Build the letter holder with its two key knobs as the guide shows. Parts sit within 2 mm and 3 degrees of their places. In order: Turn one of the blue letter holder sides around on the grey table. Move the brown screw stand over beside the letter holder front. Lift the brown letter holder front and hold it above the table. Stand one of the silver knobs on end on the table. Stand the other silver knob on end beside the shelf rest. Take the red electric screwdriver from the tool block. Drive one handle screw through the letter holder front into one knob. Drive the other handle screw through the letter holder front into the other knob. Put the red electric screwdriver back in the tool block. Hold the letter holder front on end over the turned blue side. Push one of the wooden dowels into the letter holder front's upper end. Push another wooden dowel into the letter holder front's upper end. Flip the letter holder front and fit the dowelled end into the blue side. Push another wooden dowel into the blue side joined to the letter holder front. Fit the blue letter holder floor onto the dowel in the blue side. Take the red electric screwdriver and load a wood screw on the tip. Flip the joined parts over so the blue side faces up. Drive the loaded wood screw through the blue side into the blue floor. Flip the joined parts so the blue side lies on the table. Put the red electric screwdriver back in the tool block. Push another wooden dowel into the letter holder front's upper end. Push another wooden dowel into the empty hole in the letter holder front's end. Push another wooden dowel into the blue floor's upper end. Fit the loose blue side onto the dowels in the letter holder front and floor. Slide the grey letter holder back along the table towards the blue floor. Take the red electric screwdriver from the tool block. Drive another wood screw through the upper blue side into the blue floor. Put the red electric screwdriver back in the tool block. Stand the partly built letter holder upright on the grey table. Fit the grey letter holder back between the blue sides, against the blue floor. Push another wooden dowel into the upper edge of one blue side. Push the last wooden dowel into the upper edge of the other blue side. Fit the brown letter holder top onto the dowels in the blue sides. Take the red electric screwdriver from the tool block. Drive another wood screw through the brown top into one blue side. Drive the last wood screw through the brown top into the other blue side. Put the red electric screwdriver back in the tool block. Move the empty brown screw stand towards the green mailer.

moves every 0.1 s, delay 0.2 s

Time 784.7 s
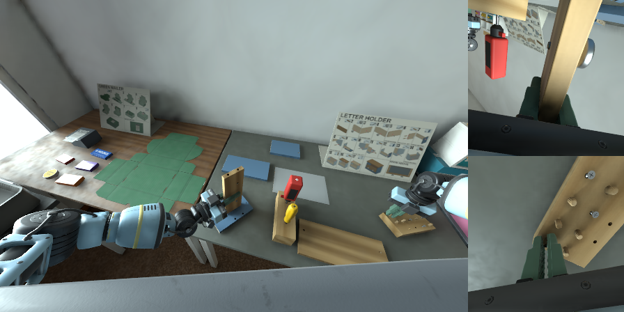C545 R657656324500600500577500436006e633564262 L498631339582499557443499582016e393591283 E497545

R490459501
R483455502
R478453502
R477452502
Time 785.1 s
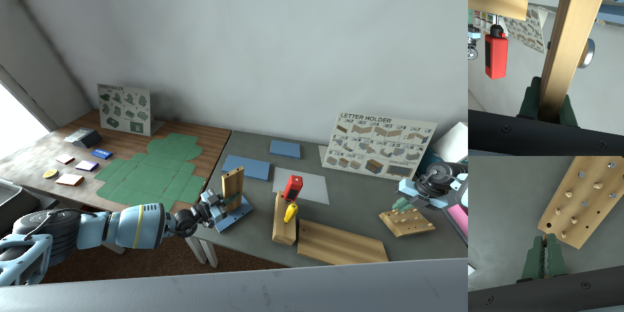C545 R654639325501600501577500436006e637555254 L498631339582499557443499582016e393591283 E497545

R476452502
R475453502
R473455502
R468460503
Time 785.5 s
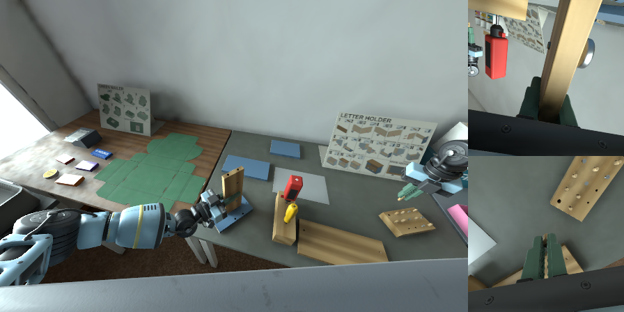C545 R645621326501600501577500436006e639550250 L498631339582498557443499582016e393591283 E497545

R462465503
R455473504
R451482504
R448491504e495499517
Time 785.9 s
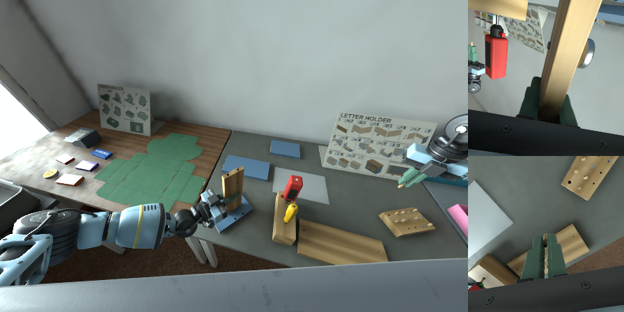C545 R631603327501600501577500436006e639548250 L498631339582498557443499582016e393591283 E497545

R447496505
R447499505
R446501504
R446500505
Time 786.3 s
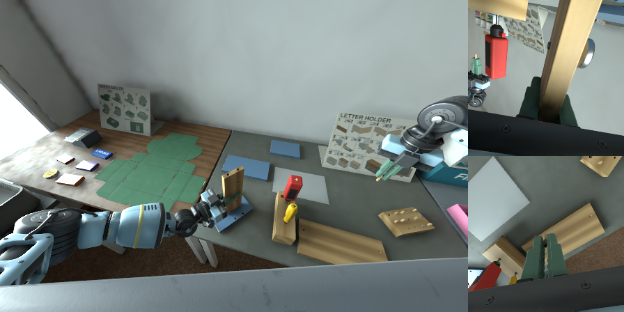C545 R606598329501600501577500436006e636549260 L498631339582499557443499582016e393591283 E497545

R447500505
R447500505
R447500504e480503533
R447500504e476502534
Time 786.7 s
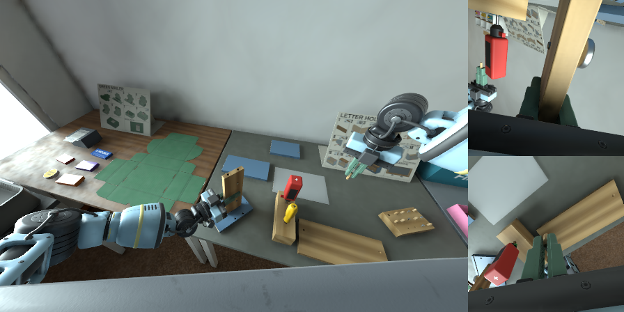C545 R582598331500600500577500436006e629552274 L498631339582498557443499582016e393591283 E497545

R447500505e473503534
R446500505e470503534
R446501504
R447500504
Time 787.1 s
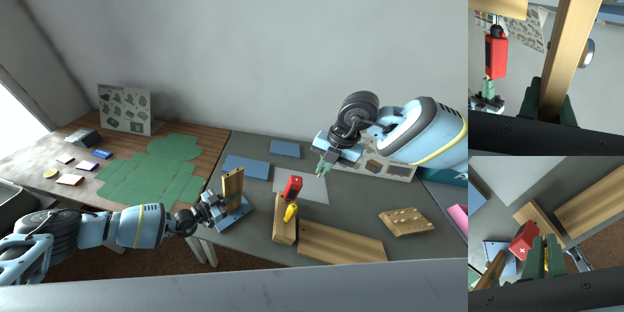C545 R559598333500600500577500436006e617553289 L498631339582499557443499582016e393591283 E497545

R447499505
R447499505
R447497504
R447494504
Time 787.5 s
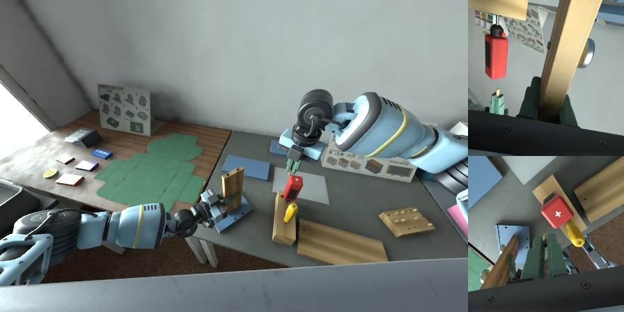C545 R539597334500600500577500436006e605554299 L498631339582498557443499582016e393591283 E497545

R448490504
R449486504
R452486504
R463493503
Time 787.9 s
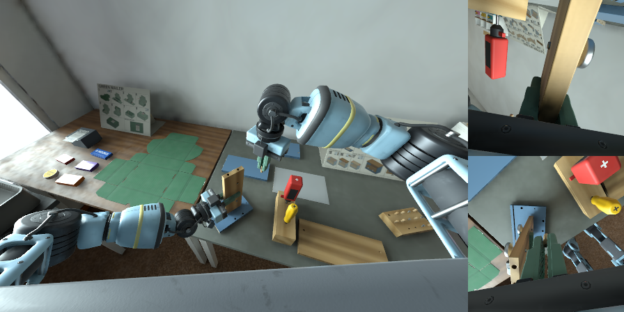C545 R516595336500600500577500436006e586553309 L498631339582498557443499582016e393591283 E497545

R476502502
R489504502
R497502501
hold
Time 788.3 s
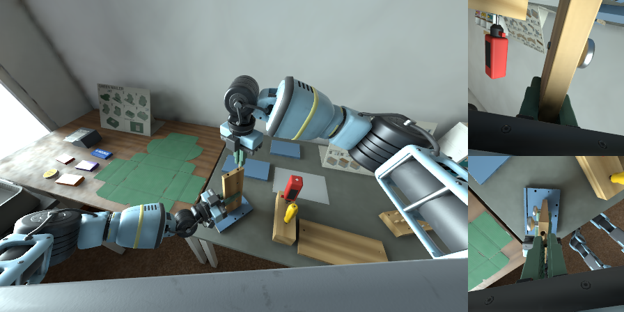C545 R499592338500600500577500436006e570551313 L498631339582498557443499582016e393591283 E497545

hold
R501501500
R502503500
R502505500
R502506501
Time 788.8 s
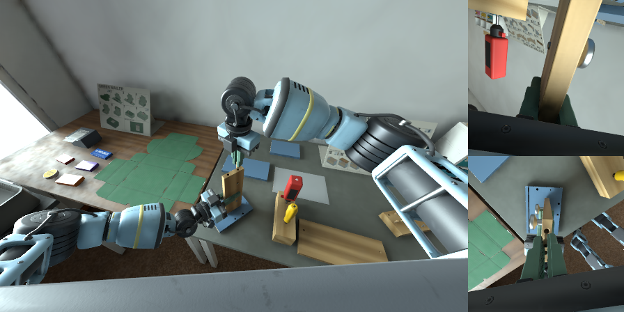C545 R498592338500600500577500436006e570551313 L498631339582498557443499582016e393591283 E497545

R502506501
R501506500
R500506500
R500505500
